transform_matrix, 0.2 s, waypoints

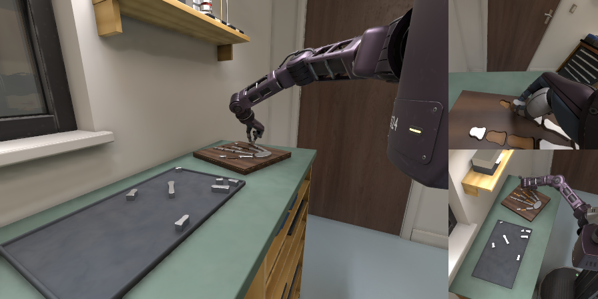R 448 -601 55, 21 -26 -94, -77 -63 0, 2, tips 13 28 105, 13 48 106, 6 37 59, -8 35 52, -18 33 47. Base. Camera 229 302 260, 35 -90 -26, -93 -36 -2
matrix: 0.596 -0.774 0.214 0.448 -0.730 -0.633 -0.258 -0.601 0.335 -0.002 -0.942 0.055; gripper: 0.002; thumb: 0.013 0.028 0.105; index: 0.013 0.048 0.106; middle: 0.006 0.037 0.059; ring: -0.008 0.035 0.052; little: -0.018 0.033 0.047
base: 0.000 0.000 0.000

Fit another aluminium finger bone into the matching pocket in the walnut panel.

matrix: 0.562 -0.808 0.177 0.448 -0.754 -0.589 -0.292 -0.601 0.340 0.030 -0.940 0.043; gripper: 0.000; thumb: 0.013 0.033 0.104; index: 0.014 0.043 0.105; ring: -0.009 0.034 0.052; little: -0.018 0.033 0.049
